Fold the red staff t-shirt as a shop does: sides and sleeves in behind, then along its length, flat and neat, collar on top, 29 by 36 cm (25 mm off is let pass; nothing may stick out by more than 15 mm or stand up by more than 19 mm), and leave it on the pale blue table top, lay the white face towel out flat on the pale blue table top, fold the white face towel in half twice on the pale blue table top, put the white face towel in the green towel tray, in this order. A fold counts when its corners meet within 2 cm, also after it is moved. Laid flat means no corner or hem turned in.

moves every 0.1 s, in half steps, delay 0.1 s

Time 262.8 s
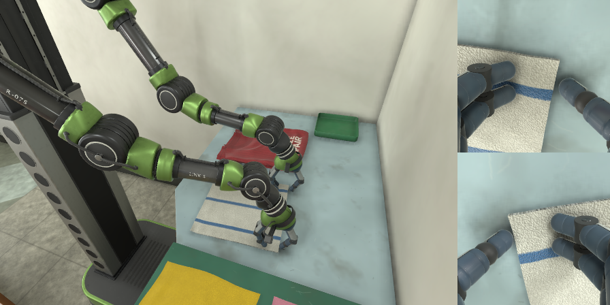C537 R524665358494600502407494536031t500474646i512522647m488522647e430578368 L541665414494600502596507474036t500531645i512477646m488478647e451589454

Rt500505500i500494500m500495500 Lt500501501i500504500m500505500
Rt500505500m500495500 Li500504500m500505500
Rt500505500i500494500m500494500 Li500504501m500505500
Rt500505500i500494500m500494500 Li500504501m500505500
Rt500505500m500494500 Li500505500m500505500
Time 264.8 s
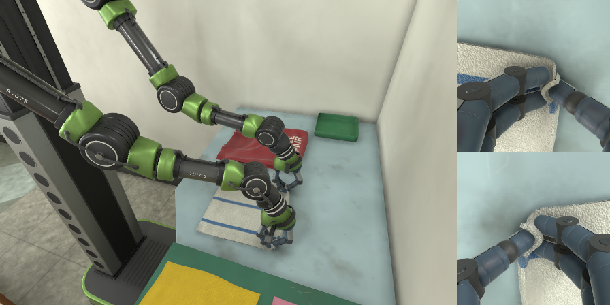C537 R524665358493600503407493536000t500492644i512509647m488506647e430578368 L540665414493600502596507474000t500519642i512505642m488506643e451589454

Li500518489
Lt500474488
hold
hold
Rt500530479
hold
Lt500474487
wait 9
R494504500499500498500 L498500501
R494500500 L496496501499500498500
R492490500499500496500 L494488502499500496500
R490480501498500494500 L492478502498500492500i500518489
R485466505497500490500 L487466504497500490500
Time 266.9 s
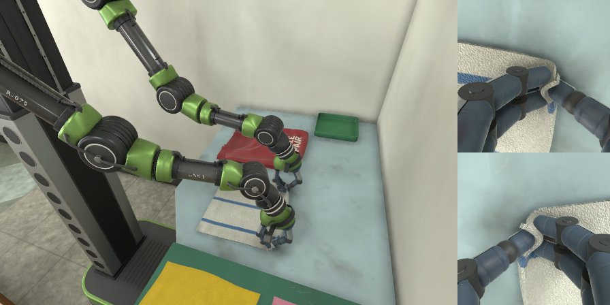C537 R523664358494600502407494535000t500492644i512508646m488506647e428580368 L540665414494600502596506474000t500519642i512506642m488506643e450590454

R481452506497500490500 L481456506497500490500
R474448510498500492500 L473452508
R469450509498500494500 L469452509499500496500
R466454510 L467456510
R466456510 L466458510
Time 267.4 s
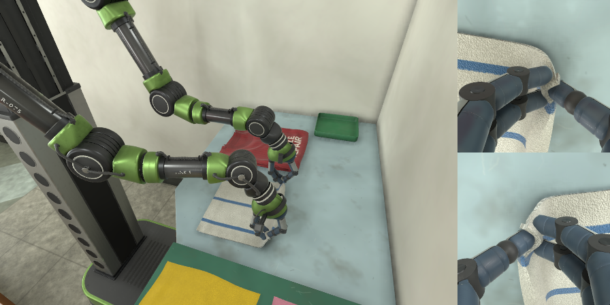C537 R519655359500600500406500535000t500492644i512508646m488506647e418588370 L536656416499600500597501474000t500519642i512506642m488506643e442594458

R462458513 L464460511
R460462514 L460460512
R457466515 L457466515
R452472514 L455470516
R451476517 L451476517
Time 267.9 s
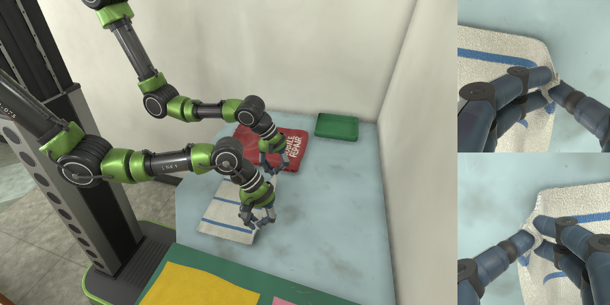C537 R511647362500600500407500536000t500492644i512508646m488506647e409593371 L528648418499600500597501474000t500519642i512506642m488506643e435598461

R449480518 L448480516
R449484518 L448484516
R446488516 L447488518
R447496518 L447494518
R447502518 L447502518
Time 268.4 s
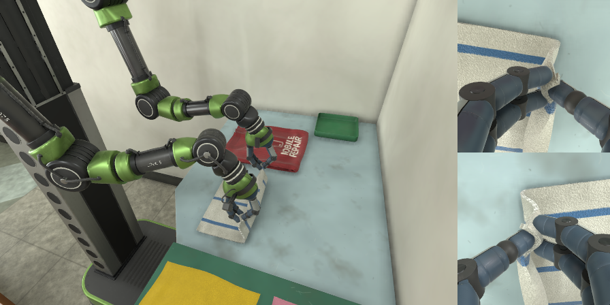C537 R501643366500600500407500536000t500492644i512508646m488506647e399597372 L518644422499600500597501474000t500519642i512506642m488506643e426601465

R447510518 L447510518
R447514518 L449514518
R449518518 L451518517
R451522517 L452522514
R453528516 L452526514
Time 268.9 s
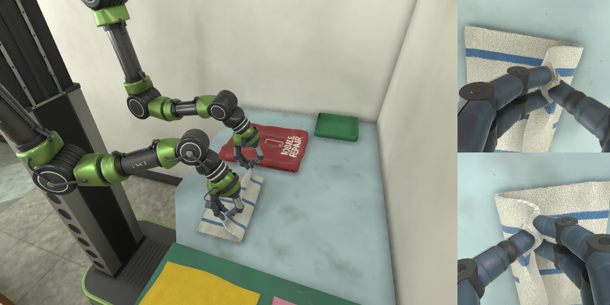C537 R490646370500600500407500536000t500492644i512508646m488506647e389600373 L508647425499600500597501474000t500519642i512506642m488506643e416603470

R457532515 L454532514
R458536513 L458534515
R460538512 L462538513
R464540511 L464540513
R466542512 L467542510
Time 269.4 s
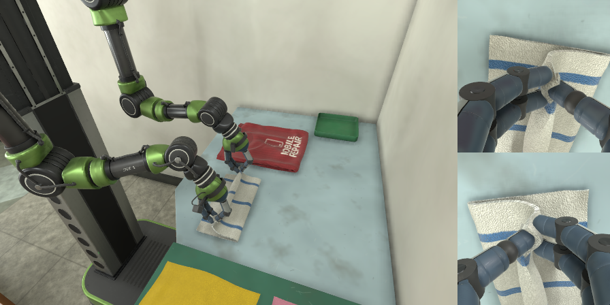C537 R482653373500600500407500536000t500492644i512508646m488506647e380602373 L499654428499600500597501474000t500519642i512506642m488506643e408603475

R474540510 L473540508
R479534506 L479534506
R487524504 L487524504
R490516503 L490516503
R494508502 L496508501
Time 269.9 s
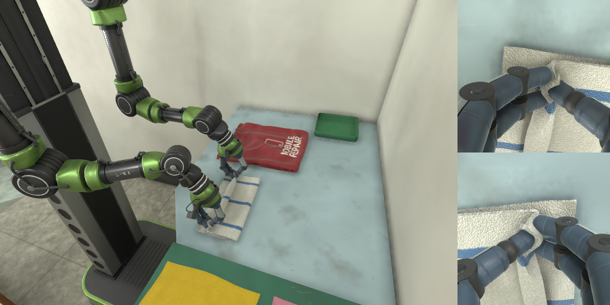C537 R477661374500600500406500535000t500492644i512508646m488506647e375603373 L495661430499600500597501474000t500519642i512506642m488506643e403603477

hold
L498500501
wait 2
R498498501499500496500 L496498501498500494500
R496498501495500491500 L496500501497500490500
R492498502493502483500 L492500502492500481500
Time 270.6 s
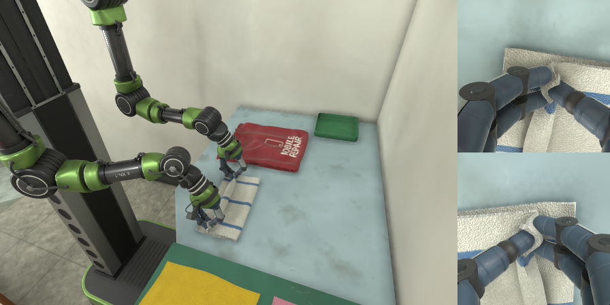C537 R477661374500600500407500535000t500492644i512508646m488506647e374603373 L494662430500600500597500474000t500519642i512506642m488506643e403603478

R489498503490502474500 L491502505490500474500
R484500503488502468500 L489500505488500468500
R484498503488500466500 L487500506488502466500
R487498504488500466500i500473485 L489500505488502466500
R487498504488502466500 L489502505488502466500
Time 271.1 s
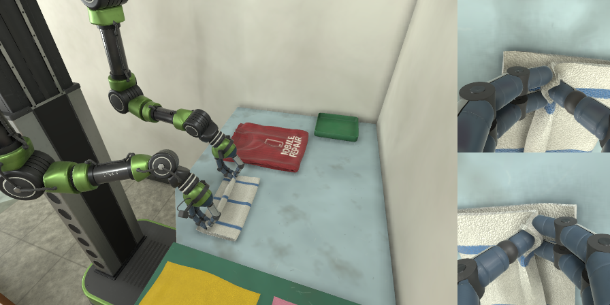C537 R475661375517598493409519536000t500492644i512507646m488506647e364603372 L493662431517598493595482475000t500519642i512506642m488506643e393602483

R487500504488502466500 L489504505488500466500
R487500504488502466500 L489504503486500469500
R489500503490500474500 L489502503488502474500
R493498504492498481500 L492500502492502481500
R494498502495500489500 L494500502497502489500
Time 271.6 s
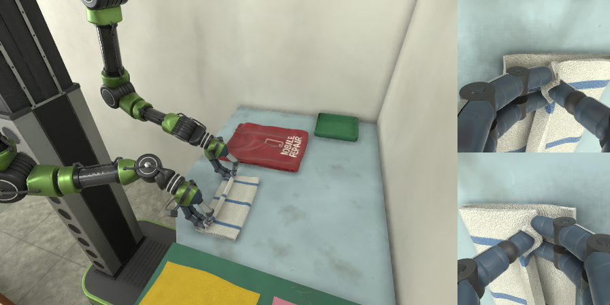C537 R474661375539591484416542534000t500492644i512506646m488506647e354603370 L492663431539591484588458477000t500519642i512506642m488506643e384600490

R498498501498500494500
hold
hold
hold
hold
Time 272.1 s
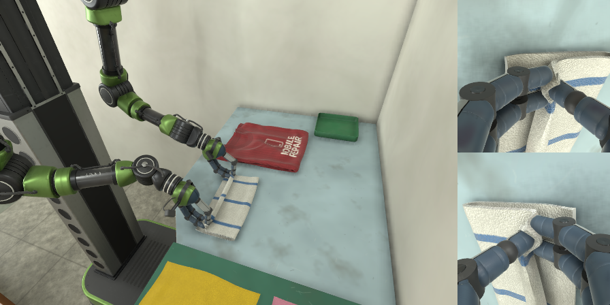C537 R473661375544588483418547533000t500492644i512506646m488506647e353602369 L492663431543589482586454477000t500519642i512506642m488506643e383599491

hold
R502500499501500504500 L502498499501500504500
R504500499502500508500 L504498499502498508500
R510500497504500513500 L510498497504498513500
R513500496507500517500 L509498495507500517500
R513500496507500517500 L511498495507500517500
R510500497507500515500 L507498494507500515500
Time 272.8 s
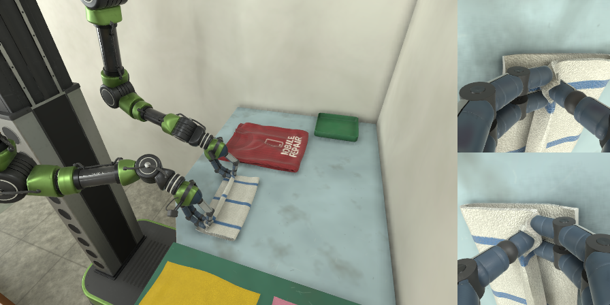C537 R475661375538591485415541534000t500492644i512506646m488506647e356603370 L493663431538591485588460476000t500519642i512506642m488506643e385600489

L503498497503500510500
hold
R500498500
hold
L498500501
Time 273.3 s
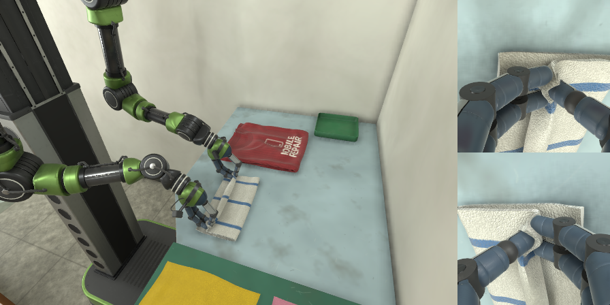C537 R476661375532594488413534535000t500492644i512506646m488506647e359603371 L494663430531594487591466475000t500519642i512506642m488506643e388601487

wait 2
Rt500530480m500473484
R496498501501500502500t500521487i500484491m500482490 L498498501501500502500t500480492i500507494m500508494
R496498501501500504500t500501497i500502498m500501497 L498496501501500504500t500493500i500487502m500488502
R496496501502500506500t500486501i500514500m500514500 L498494501504500505500t500503503i500474504m500475504
R498496501502500508500t500483502i500517501m500517500 L498494499502500508500t500506503i500473504m500472504
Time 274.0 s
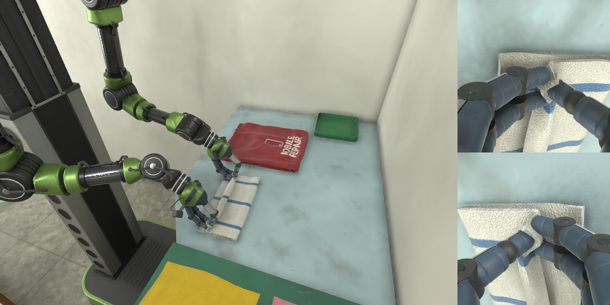C537 R476661375531594488412533535000t500492644i512507646m488506646e359603371 L494663430530594487591467475000t500518642i512503643m488504643e388601487

R498496501502500508500t500483503i500516501m500517501 L498494501t500508503i500477502m500476502
R498496501502500508500t500493501i500507501m500508501 L496494501502500508500t500504501i500490501m500490501
R496498501502500506500t500499500m500502500 L496494501t500501500i500498500m500498500
R496496501504500505500i500499500m500499500 L496494501504500507500i500502500m500502500
R496496501504500505500 L496494501
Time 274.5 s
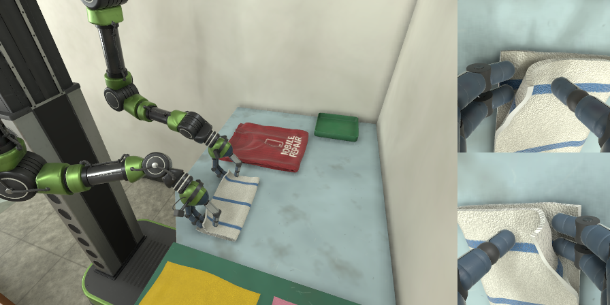C537 R476661375526596489411528535031t500475645i512523647m488524647e361603372 L493662430526596489593472474030t500524646i512476647m488476647e390601486

R496496501504500505500t500501500i500499500m500499500 L498494501502500506500
R496498501502500506500 L498496501502500506500
R496498501 L496496501
R492496502 L492496502
R487496504501500504500 L487494504501500504500
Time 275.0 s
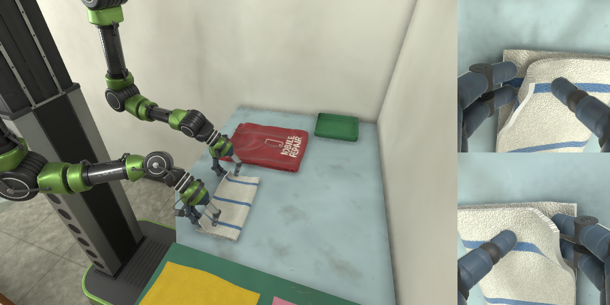C537 R475660375522597491410524536029t500477645i512522647m488522646e362603372 L493661431522597491594477474028t500523645i512478646m488478647e391602485

R479494506502500506500 L481494508502498506500
R476492509502500508500 L478492509502498508500
R476490509503500510500 L478490509503498510500
R480486508503500510500 L479486506503498510500
R481482508505502509500 L483484505503496510500
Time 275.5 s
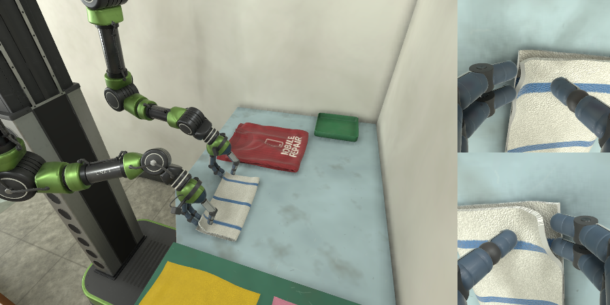C537 R472659376518598492409520536028t500477645i512522647m488522646e361603372 L490660432518598492595481474028t500523645i512478646m488478647e390601486

R487478504504502507500 L487478506502496508500
R489476503504502507500 L489476505502496508500
R492474500502502506500 L491474505
R492472502502502506500 L492474502504498505500
R492474500502502506500 L492474502504496507500
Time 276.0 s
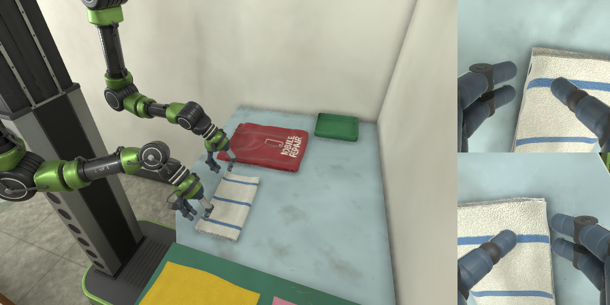C537 R469655377513599495408514538028t500477645i512522647m488522646e361603372 L487656433512599494596487477028t500523645i512478646m488478647e390601486

R492472502504502507500 L492472502502496508500
R492474502504502507500 L493472504502496508500
R492474502502502508500 L493474504502496506500
R494478502502502506500 L494478502502498506500
R496484501 L496486501501498504500
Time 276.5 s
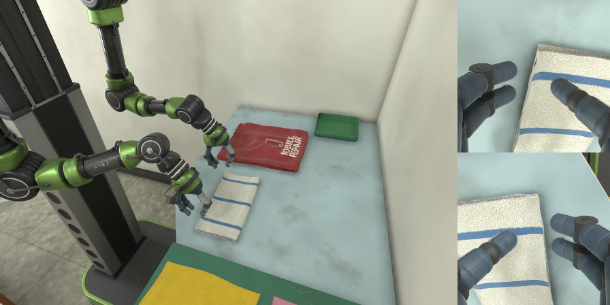C537 R467650378508600497409509539028t500477645i512522647m488522646e362603372 L486651434508600497597492479028t500523645i512478646m488478647e391602485

L498490501
hold
hold
hold
R495498497500502500500t500495500i500504500m500504500 L498500501500496500500t500505500i500496500m500496500
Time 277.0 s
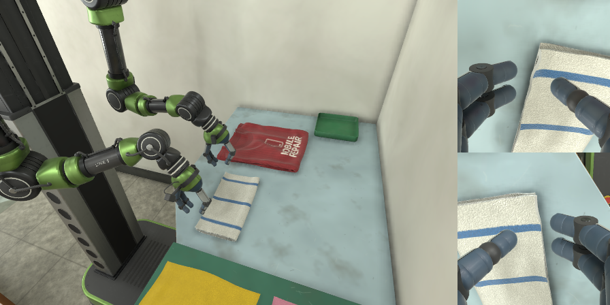C537 R467648378507600497409507540028t500477645i512522647m488522646e363603372 L485649434506600497598494480028t500523645i512478646m488478647e392602484

R496496493500506500500t500487500i500513500m500513500 L502500499500492500500t500507500i500493500m500493500
R493492485501512502500t500487500i500513500m500513500 L506500498499482502500
R493490477501516502500 L511500497499474504500
R491486471502520501500 L516500497499466504500
R490486466503522503500 L520500496497460505500
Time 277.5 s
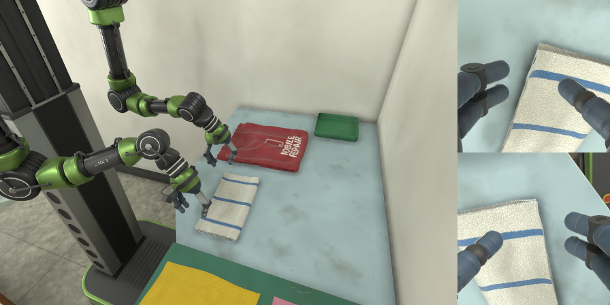C537 R466647375506600497411506546054t500464645i512535647m488535647e363603372 L487649434504600497599495490042t500530645i512471646m488471647e394602484

R489484464503524503500 L520502496497456505500
R487484462501526504500 L520500496497456505500
R487484462501526504500 L520502496500456506500
R488484462501526504500 L522500496498456507500
R488484462501526504500 L520502496498456507500
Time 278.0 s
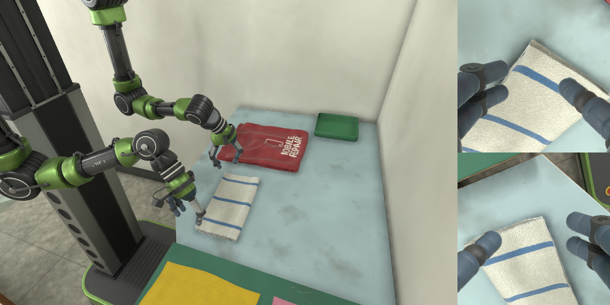C537 R464644367503600499421503561055t500463645i512536647m488536646e364603372 L491649433501600497598499521042t500530645i512471646m488471647e401603479

R488484460501528504500 L520502496498456507500
R487484458501528502500 L520504496500454506500
R486486454501528502500 L520504496498454507500
R485490450501530502500 L519506494497456505500
R483492444501532502500 L519508494497456505500
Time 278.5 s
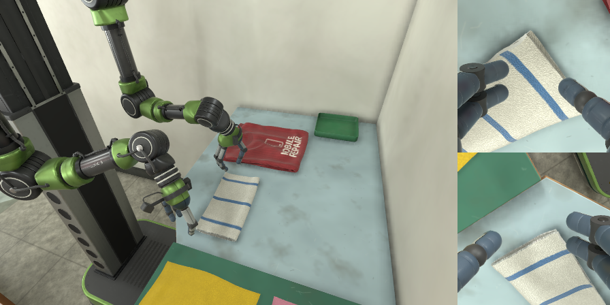C537 R462641358501600500435501576055t500463645i512536647m488536646e365603373 L496650432498600495586505552042t500530645i512471646m488471647e409603473

R484494440501532502500 L517512493497456505500
R483494436500534500500 L517514493497456505500
R482496432500534500500 L516514491495456506500
R479496431500536500500 L517514493495456506500
R479496429500536500500 L517514493496454507500
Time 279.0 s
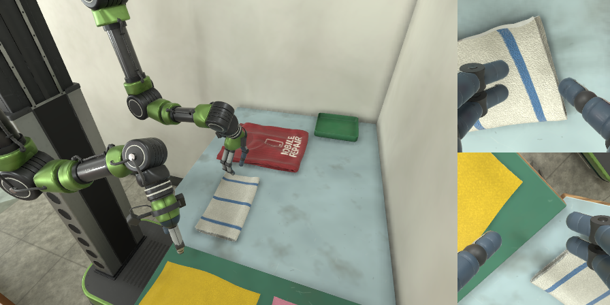C537 R458640345500600501455500589055t500463645i512536647m488536646e367603373 L500653430496600491565509576042t500530645i512471646m488471647e417603469

R479496431498536501500 L517514493498456507500
R480498435498532501500 L514514492497458505500
R485498444498530501500 L512512492497464505500
R487498458500522500500 L509510495497472503500
R489498472500516500500 L506506498499482502500
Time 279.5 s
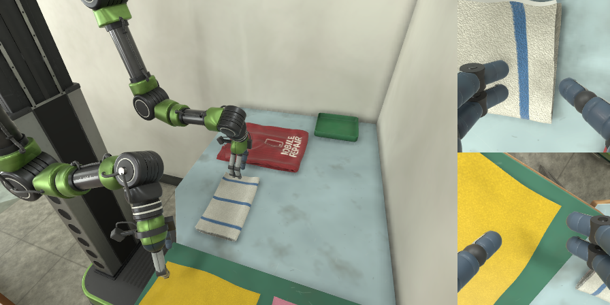C537 R455640332500600500477500597055t500463645i512536647m488536646e369603372 L503656428495599488539513591042t500530645i512471646m488471647e424601464

R493498485
L500500500500496500500
hold
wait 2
L498504501
L498510501
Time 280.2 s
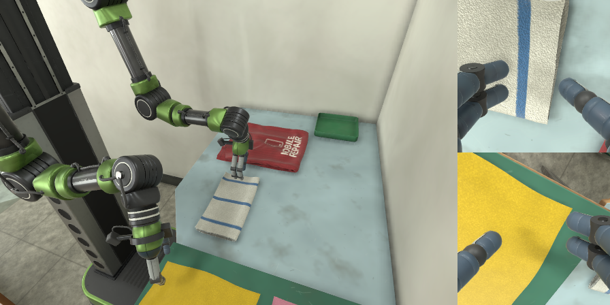C537 R454639329500600500482500598055t500463645i512536647m488536646e370603371 L504657428495599487533514593042t500530645i512471646m488471647e426600463

L498518501
L498522501
L498522501
L498518501
L498512501
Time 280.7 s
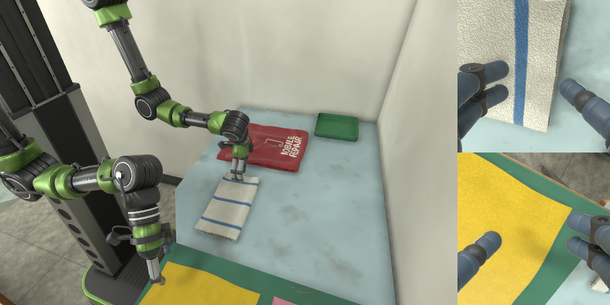C537 R454639329500600500482500598055t500463645i512536647m488536646e370603371 L503661428495599487533514593042t500530645i512471646m488471647e426600463

L499508502
L499506502
L499508502
L498510501
L498510501
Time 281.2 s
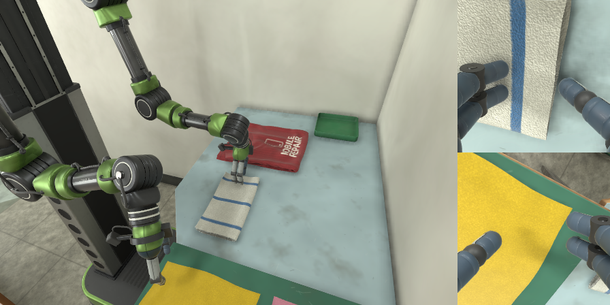C537 R454639329500600500482500598055t500463645i512536647m488536646e370603371 L503663428495599487533514593042t500530645i512471646m488471647e426600463

L498508501
L498506501
L498506501
hold
hold
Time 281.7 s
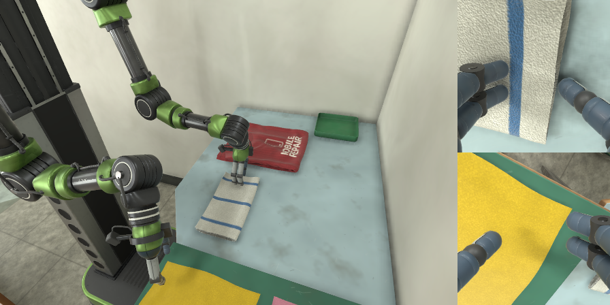C537 R454639329500600500482500598055t500463645i512536647m488536646e370603371 L504664428495599487533514593042t500530645i512471646m488471647e427600463

Lt500496501i500505500m500505500
hold
Lm500505500
Lt500495500i500505500m500505500
Lt500495500i500505500m500506500
Lt500495500i500505500
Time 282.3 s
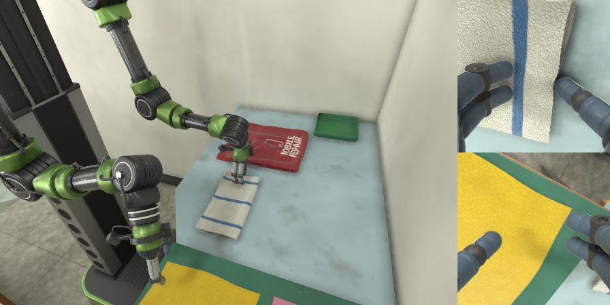C537 R454639329500600500482500598055t500463645i512536647m488536646e370603371 L504664428496599488533513593034t500527646i512475647m488475647e427600463

Lt500495500i500505500m500506500
Lt500495500i500505500m500506500
Lt500495500i500505500m500506500
Lt500495500i500505500m500506499
Lt500495500i500505500m500507499
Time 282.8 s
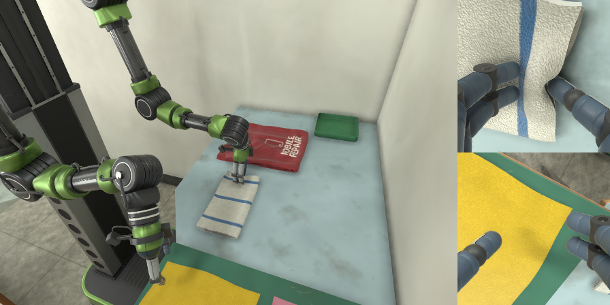C537 R454639329500600500482500598055t500463645i512536647m488536646e370603371 L504664428495599487533514593022t500520645i512481647m488481647e427600463

Lt500495500i500505500
Lt500495500i500506500m500506500
Lt500495500i500506500m500505500
Lt500494500i500506500m500506500
Lt500494499i500507499m500507499
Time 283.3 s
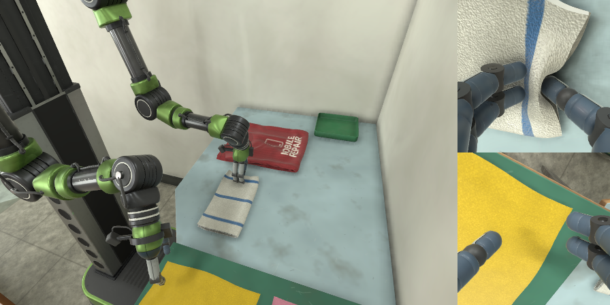C537 R454639329500600500482500598055t500463645i512536647m488536646e370603371 L504664427495599487533514593011t500514646i512486647m488486647e427600463

Lt500493499i500502499m500507499
Lt500492496i500507497m500507497
Lt500479489i500517492m500517492
Lt500469480i500527487m500526486
Lt500467478i500529485m500529485
Lm500528485
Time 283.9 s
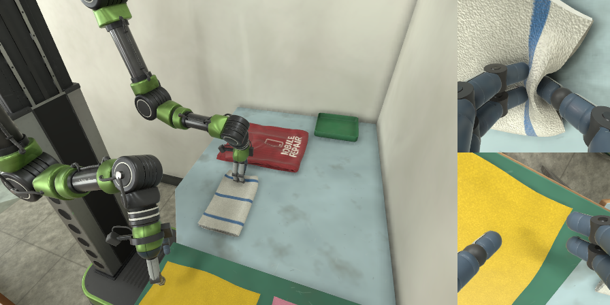C537 R454639329500600500482500598055t500463645i512536647m488536646e370603371 L504664428495599487533514593003t500509645i512488646m488489647e427600463

Lt500469479
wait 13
L496500501
L496492501
L498480499502500499500
L496466495503500497500
L495456489503500495500
L491454484502500493500
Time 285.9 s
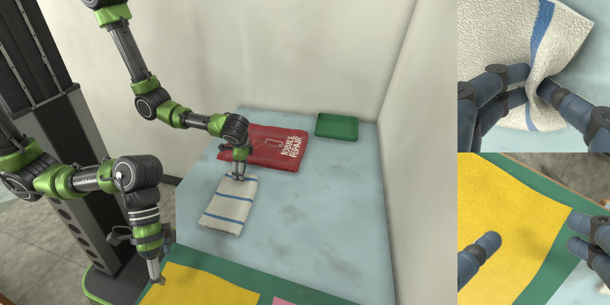C537 R454639329500600500482500598055t500463645i512536647m488536646e370603371 L503662427495599487533513593002t500509644i512489646m488490646e426600463

L490456480503500491500
L489458476503498491500
L487460472503500489500
L487462471503500489500
L484466469503500491500
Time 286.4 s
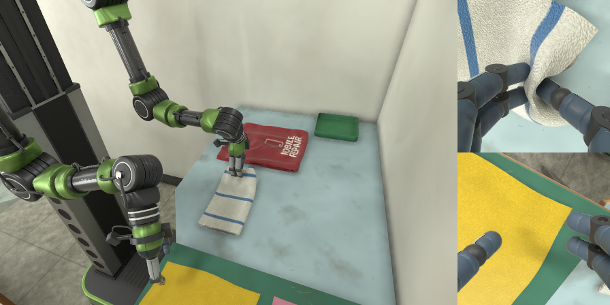C537 R454639329500600500482500598055t500463645i512536647m488536646e370603371 L502653423502599490533509594002t500509644i512489646m488490646e425601462

L484468467503500491500
L483474463504500493500
L484478461504500493500
L483482459
L483482457503500495500
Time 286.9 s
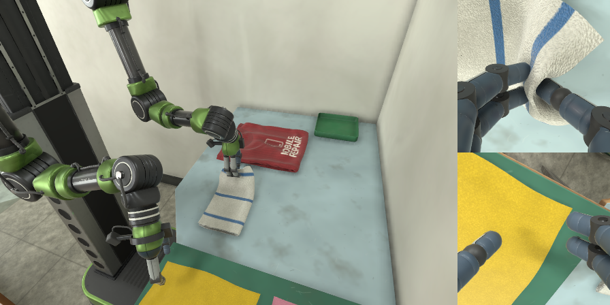C537 R454639329500600500482500598055t500463645i512536647m488536646e370603371 L499647416509599492534504594001t500509644i512490646m488491646e424601460

L481484458
L482486460503502495500
L484488467
L491490476
L494494487
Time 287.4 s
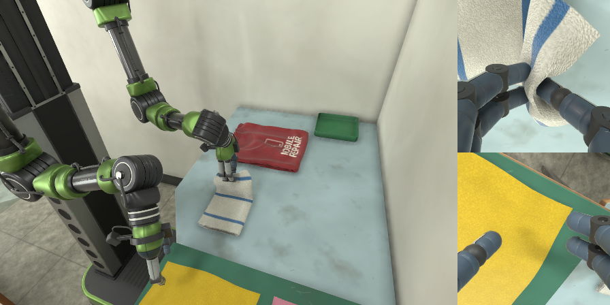C537 R454639329500600500482500598055t500463645i512536647m488536646e370603371 L496644407512599494535501594001t500509644i512490646m488491646e424600456

hold
hold
hold
L497500497502500499500
L495502489
L489506476503500497500
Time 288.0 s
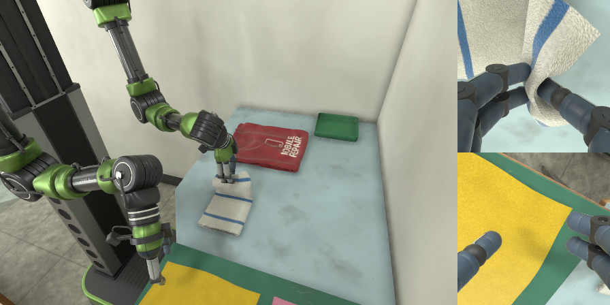C537 R454639329500600500482500598055t500463645i512536647m488536646e370603371 L495643405512599495535501594001t500509644i512490646m488491646e424599455

L485510465505500496500
L483510459505500496500
L482512455506500498500
L482512455506500498500
L480514456508502498500
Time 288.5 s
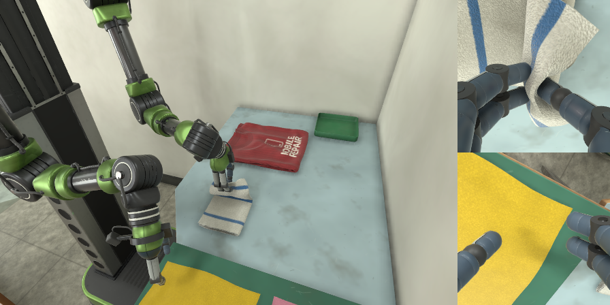C537 R454639329500600500482500598055t500463645i512536647m488536646e370603371 L492646397514599498535497594001t500509644i512490646m488491646e425598451

L483516457508502500500
L481522458508500500500m500526486
L483524459509500502500
L484528461509500502500
L485530465509500503500
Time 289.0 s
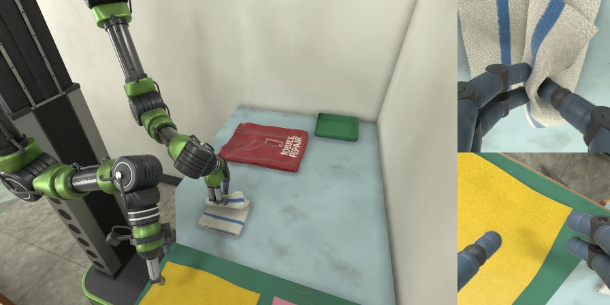C537 R454639329500600500482500598055t500463645i512536647m488536646e370603371 L489650388514599505536491593001t500509644i512490646m488491646e427595443

L486532467509500503500
L486536469510500505500
L489538472511502507500
L492532480510500505500
L495522489507500504500
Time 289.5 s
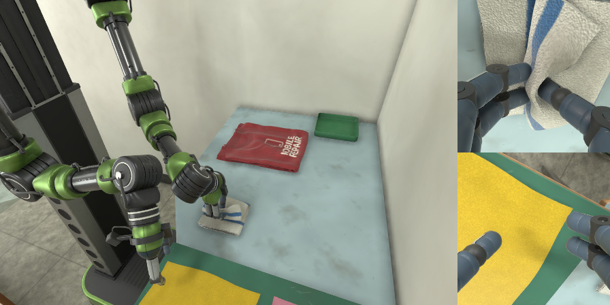C537 R454639329500600500482500598055t500463645i512536647m488536646e370603371 L486658381511599512537485592001t500509644i512490646m488491646e431590433

hold
L498504501
hold
hold
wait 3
L501500502
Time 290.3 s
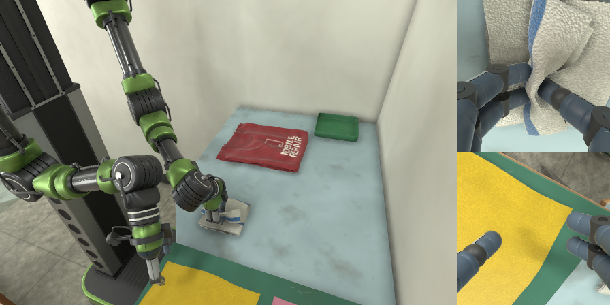C537 R454640329500600500482500598055t500463645i512536647m488536646e370603371 L486660380509598515537483591001t500509644i512490646m488491646e432587429

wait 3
L499500504
L500500506
L500500508
L501500510
L501500510
L503500510
